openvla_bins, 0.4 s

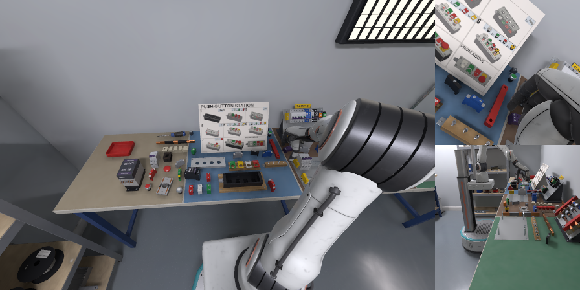R 376 29 840, 0 70 71, -6 -71 70, 60, tips 21 11 177, 21 122 178, 9 62 105, -14 58 91, -31 57 82. Base. Head -7 45. Camera 1588, 0 -71 -71

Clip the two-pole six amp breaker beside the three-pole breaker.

42 127 131 128 127 127 112 128 128 128 128 128 128 128 128 128 128 128 129 128 128 129 128 128 128 128 128
